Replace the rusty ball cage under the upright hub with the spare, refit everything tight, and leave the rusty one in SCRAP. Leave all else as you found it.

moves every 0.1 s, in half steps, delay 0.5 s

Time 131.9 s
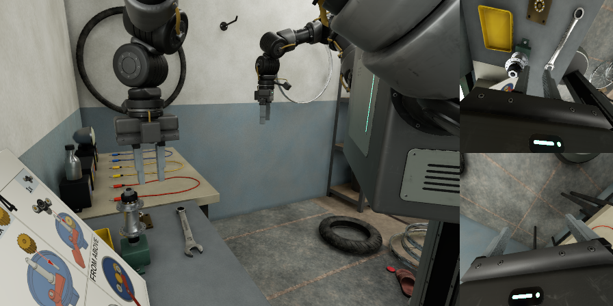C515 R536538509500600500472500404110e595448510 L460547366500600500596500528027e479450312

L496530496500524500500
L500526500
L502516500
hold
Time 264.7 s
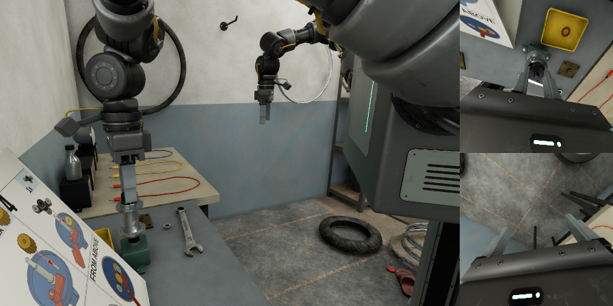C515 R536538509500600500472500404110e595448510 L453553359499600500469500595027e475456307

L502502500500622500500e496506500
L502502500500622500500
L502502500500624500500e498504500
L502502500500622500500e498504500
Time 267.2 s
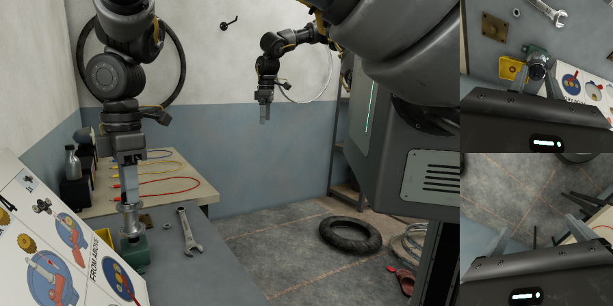C515 R536538509500600500472500404110e595448510 L453553359500600500572500431036e475457307

L500500498500378500500
L500500500500380502500
L502500498498380502500e500500502
L500500500498378500500e502496502
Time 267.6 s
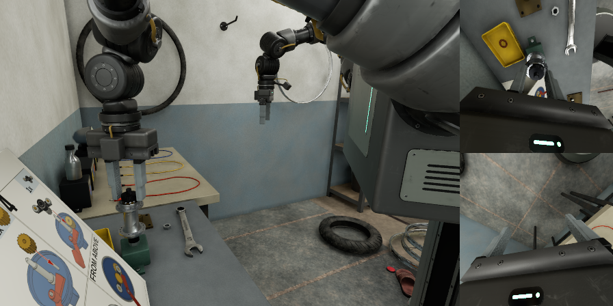C515 R536538509500600500472500404110e595448510 L453553359500600500599500512036e473461305

L500500500500378500500e500500500
L500500500500378500500e502498500
L500500500500380502500
L500498500500378502500e500500502
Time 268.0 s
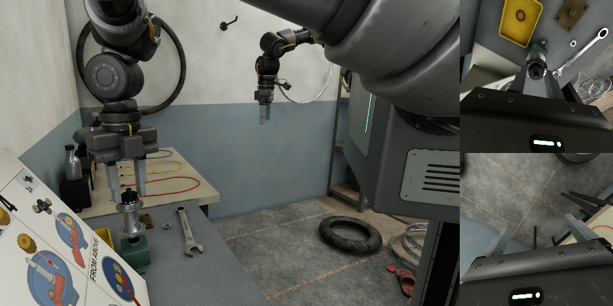C515 R536538509500600500472500404110e595448510 L453553359500600500553500585036e472465304

L500498500500378500500e500498502
L502500500500380500500e500500500
L502500500500384500500e502496502
L500500498500404500500
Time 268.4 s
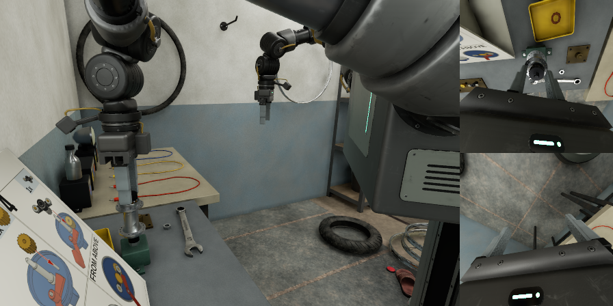C515 R536538509500600500472500404110e595449510 L453553359500600500468500595036e472465304

L500500500500428500464
L500500500500462500500
hold
hold
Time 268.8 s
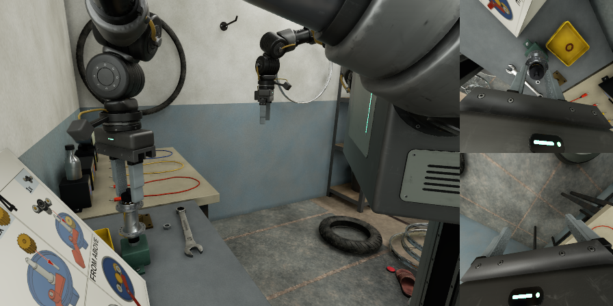C515 R536538509500600500472500404110e595448510 L453553359500600500407500536036e472464304

L502500500500508498500
L502500500500546498500e504488504
L502500500500586498500
L502500500500606498500
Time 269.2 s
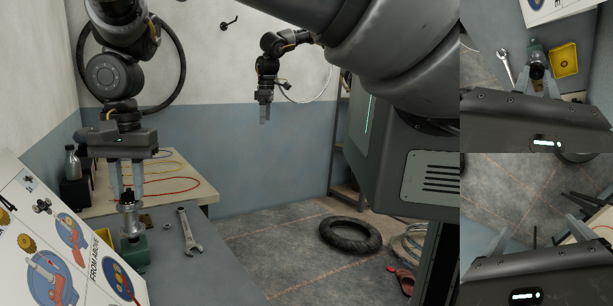C515 R536538509500600500472500404110e595448510 L453553359500600500400500503027e472465303

L500500500500612498500e510480508
L500500500500612498500
L500500500500612498500
L500500500500612498500
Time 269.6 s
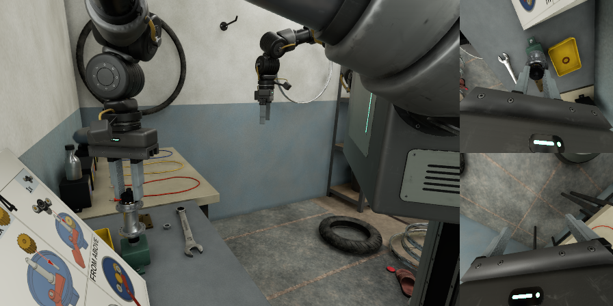C515 R536538509500600500472500404110e595448510 L453553359500600500406500535027e472463304

L500500500500612498500e509478512
L500500500498612498500e506486508
L500500500498612498500
L500500500498612498500
